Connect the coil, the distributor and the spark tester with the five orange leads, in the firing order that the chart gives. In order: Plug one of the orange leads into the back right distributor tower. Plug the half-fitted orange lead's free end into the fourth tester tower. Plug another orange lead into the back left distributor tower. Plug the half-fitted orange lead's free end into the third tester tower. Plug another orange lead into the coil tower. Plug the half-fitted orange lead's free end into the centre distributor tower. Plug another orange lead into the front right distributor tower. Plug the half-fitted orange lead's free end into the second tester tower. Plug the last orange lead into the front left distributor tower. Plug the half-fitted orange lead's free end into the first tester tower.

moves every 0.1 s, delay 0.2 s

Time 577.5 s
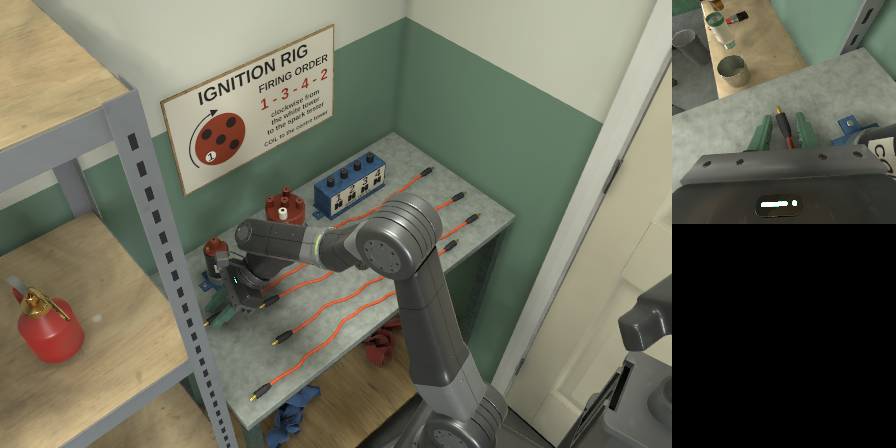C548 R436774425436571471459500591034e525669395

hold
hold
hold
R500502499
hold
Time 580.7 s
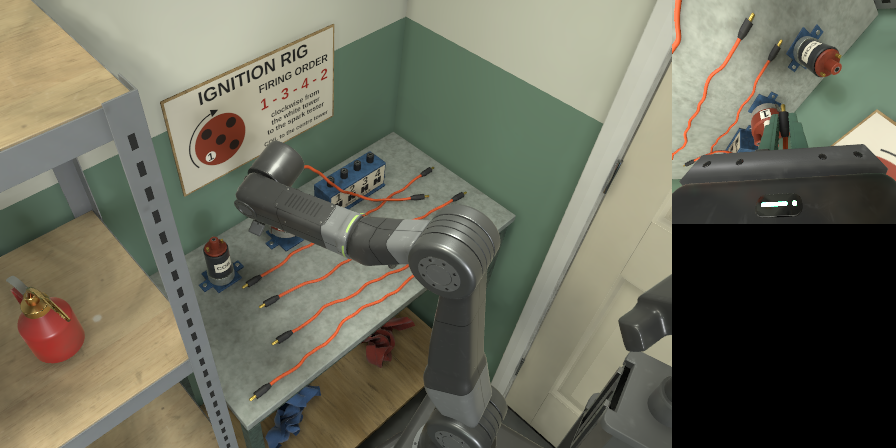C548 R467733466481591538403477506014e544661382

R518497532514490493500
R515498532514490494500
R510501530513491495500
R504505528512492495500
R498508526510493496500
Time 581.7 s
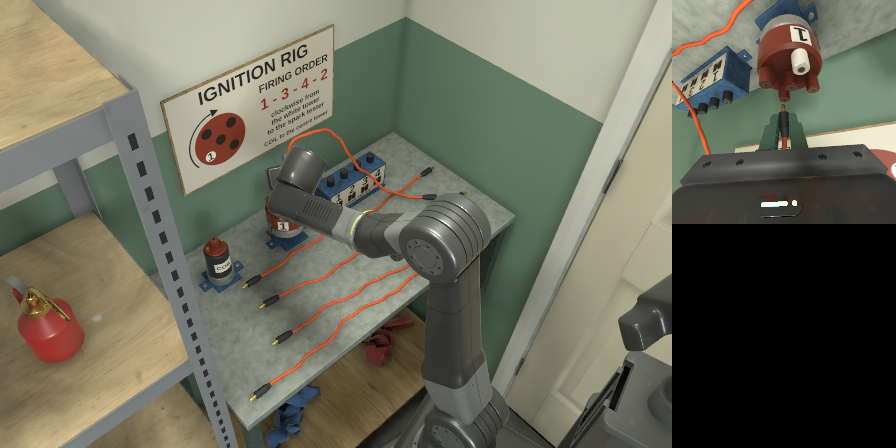C548 R475736495480573566404500471013e541663389

hold
hold
hold
hold
hold
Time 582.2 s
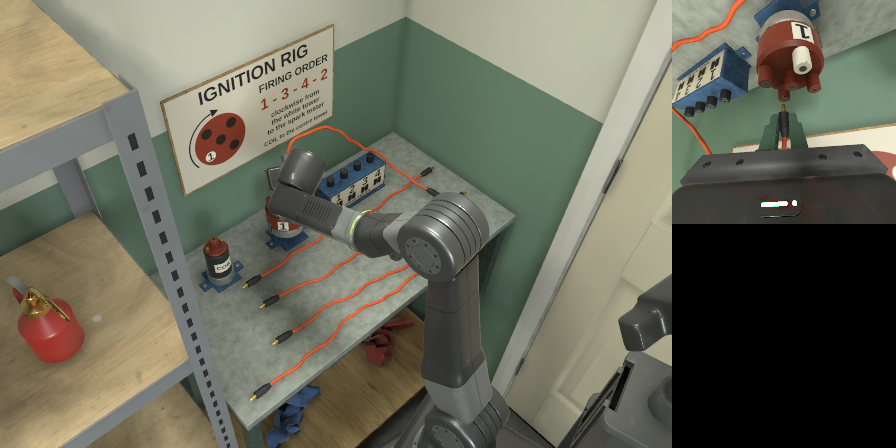C548 R475736495480572566404500471014e540663389

hold
hold
hold
hold
R499502500502500500500
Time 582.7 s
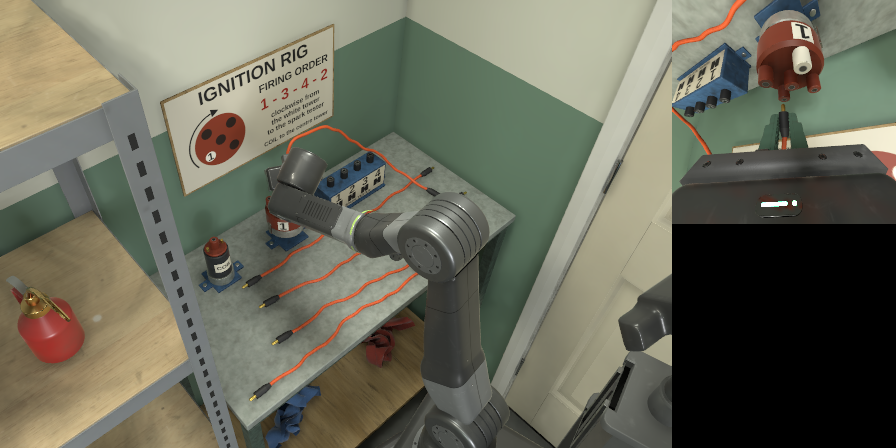C548 R475736495480572566404500471014e540663389

R498505500
R499507500
R500507499501500500500
R501508499
R501508499
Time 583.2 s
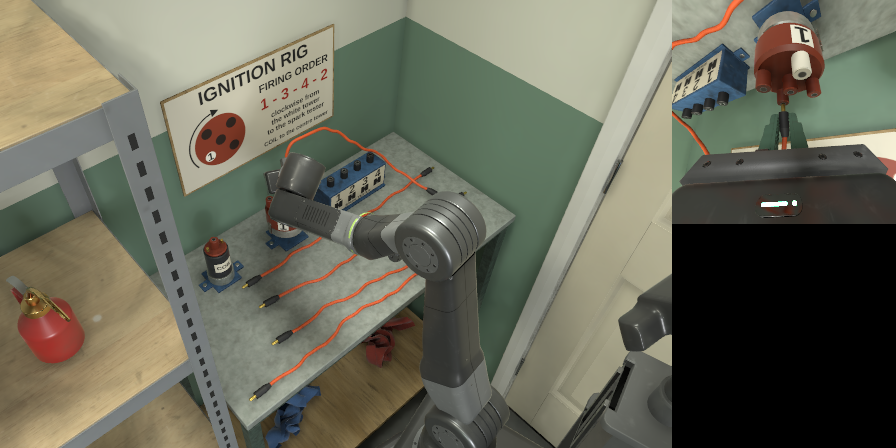C548 R474739495480571568404500471014e539663390

R501509500
R501510500
R501512500
R501513500
hold
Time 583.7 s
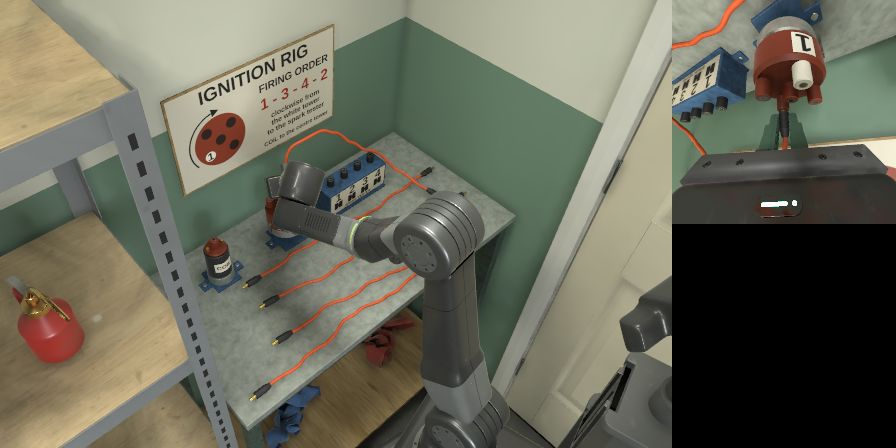C548 R474742495479569569404500471014e539664391

R501508500
R501503500
R501497500
R501496500
hold
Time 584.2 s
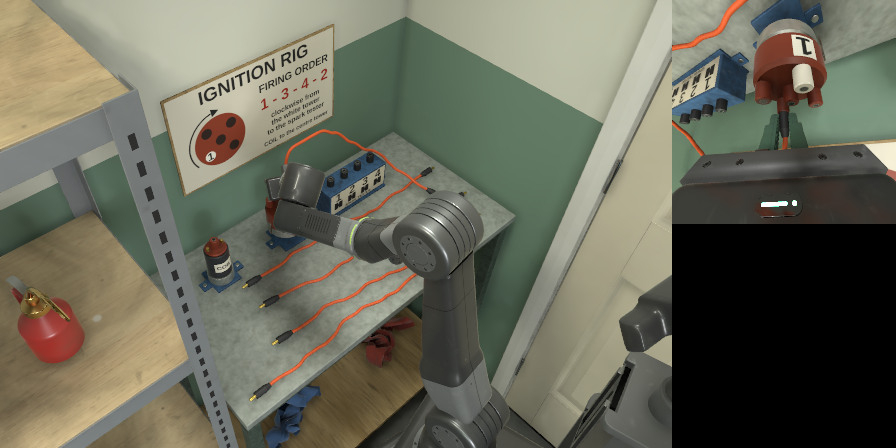C548 R474742495480571568404500471014e539664391

hold
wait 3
R501497499501500501512
R501498499
hold
R501498498
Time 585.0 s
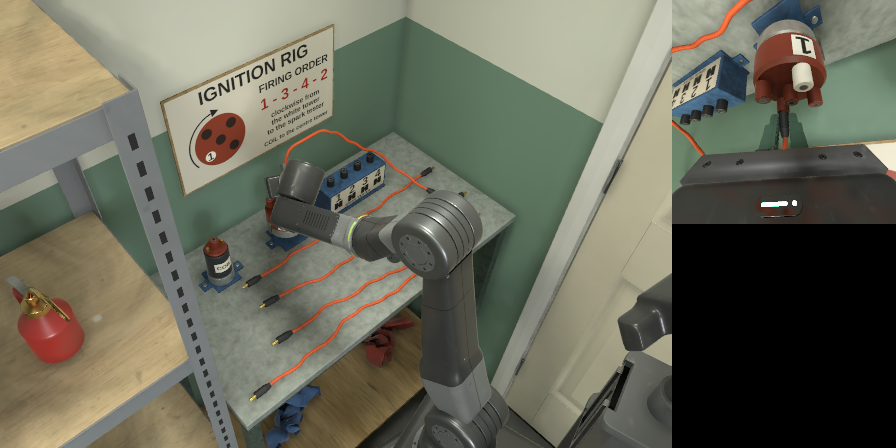C548 R474742495479571567404500471013e539664391

R503498491500499499500
R506495483498498498508
R514492473496497496500
R523491467494494494500
R534494474492492491500
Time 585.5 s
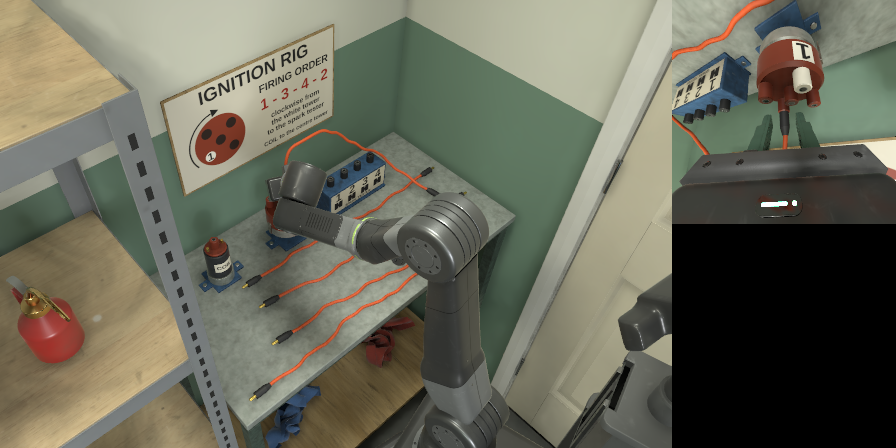C548 R475740492479572567405501470034e541663388

R543499486490490489500
R548503496489489489500
R549505502489489489500
R549506505489490488500
R549506507489490488500
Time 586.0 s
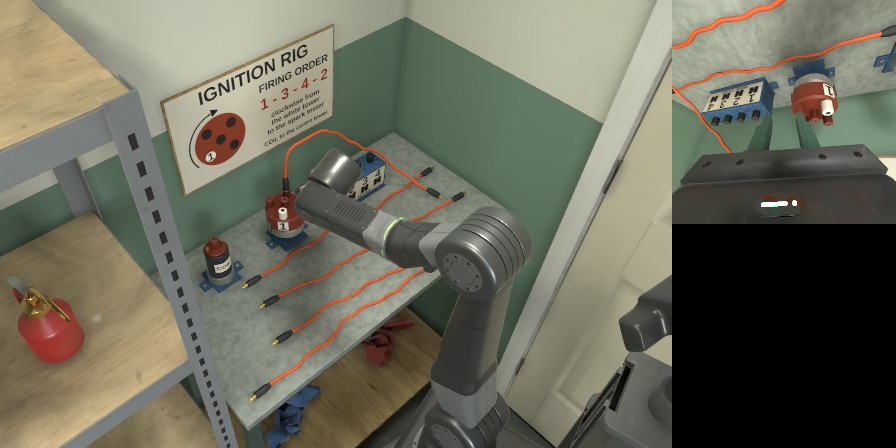C548 R497739481483585550413511452034e554659379

R549506508489489488500
R548506510489489488500
R545506513489490488500
R543505517490490488500
R540505521490489488500
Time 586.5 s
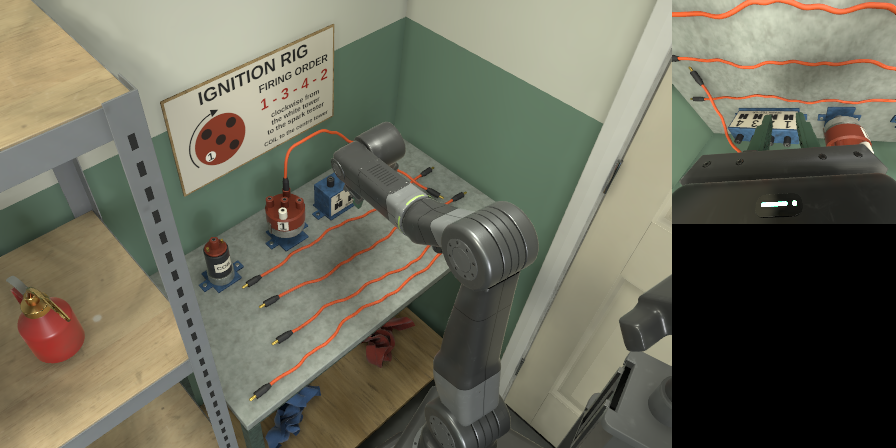C548 R523742486495596528428516432034e554660386

R538505524489489488500
R535506528489490488500
R531505532490490488500
R528504536490489488500
R526505538490489488500
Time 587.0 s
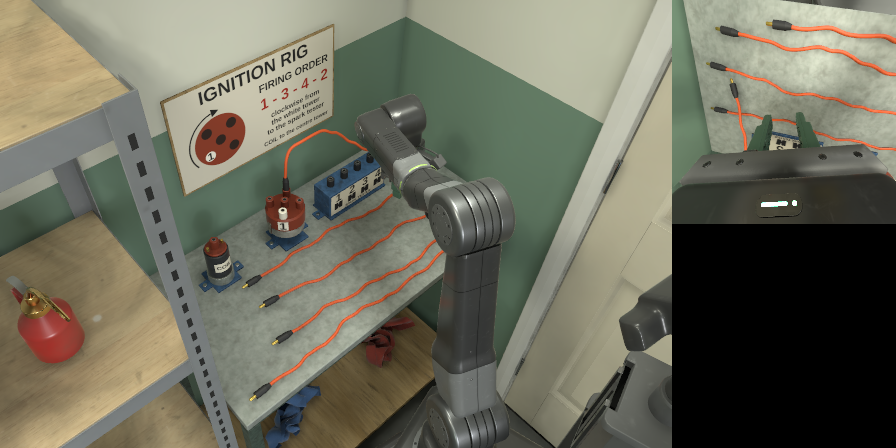C548 R544745499512599509447514416034e550667408

R525507538490490488500
R524509535491490489500
R521517525492490490500
R519523513492491491500
R514522504495494493500
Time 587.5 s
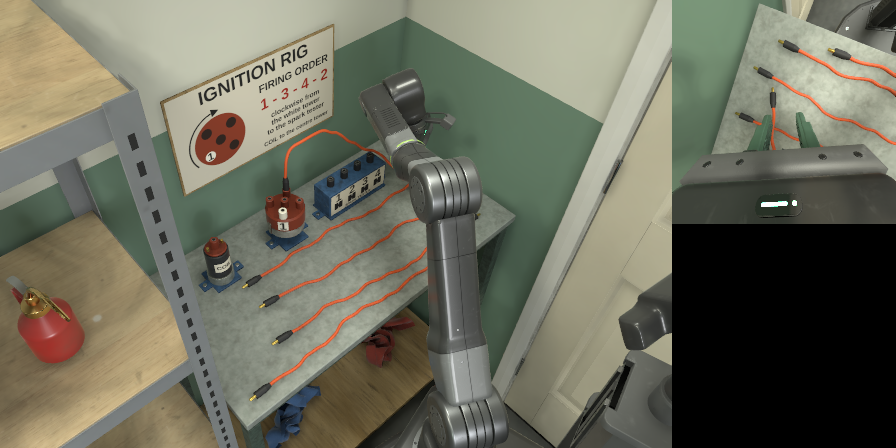C548 R558750519532594494468505405034e547682433

R508517499497497496500
R503508498499498498500
R501502499
hold
hold
